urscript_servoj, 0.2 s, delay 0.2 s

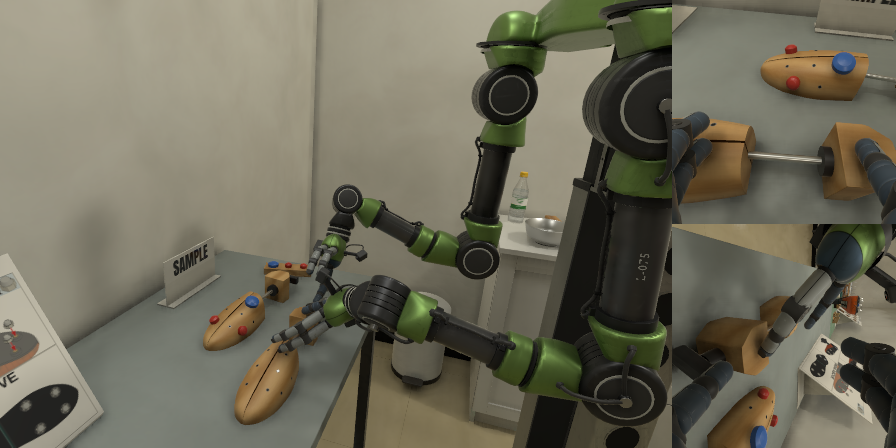R joints 9 -5 120 26 -105 -75, 469 -111 114, 30 86 -41, 5 41 91, 86, tips 0 -50 145, 12 53 146, -12 53 147. L joints -21 -14 116 47 -57 60, 506 -5 77, 79 -25 -56, -31 -95 -1, 116, tips 0 67 146, 12 -67 147, -12 -66 147. Torso joints 576. Base. Camera 457 737 543, -3 -95 -32, -100 1 5
servoj([0.1641, -0.0943, 2.0911, 0.4521, -1.8242, -1.3005]) # right
rq_move(81) # right
set_thumb([0.000, -0.050, 0.145]) # right
set_index([0.012, 0.053, 0.146]) # right
set_middle([-0.012, 0.053, 0.147]) # right
servoj([-0.3581, -0.2378, 2.0266, 0.8245, -0.9879, 1.0497]) # left
rq_move(20) # left
set_thumb([0.000, 0.067, 0.146]) # left
set_index([0.012, -0.067, 0.147]) # left
set_middle([-0.012, -0.066, 0.147]) # left
set_torso([0.576])
set_base([0.000, 0.000, 0.0000])

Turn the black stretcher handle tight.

servoj([0.1701, -0.0618, 2.0250, 0.4485, -1.7953, -1.3216]) # right
rq_move(72) # right
set_thumb([0.000, -0.055, 0.146]) # right
set_middle([-0.012, 0.053, 0.146]) # right
servoj([-0.3613, -0.2359, 2.0103, 0.8170, -0.9861, 1.0554]) # left
rq_move(22) # left
set_thumb([0.000, 0.067, 0.145]) # left
set_middle([-0.012, -0.064, 0.148]) # left
set_base([0.000, 0.000, 0.0001])
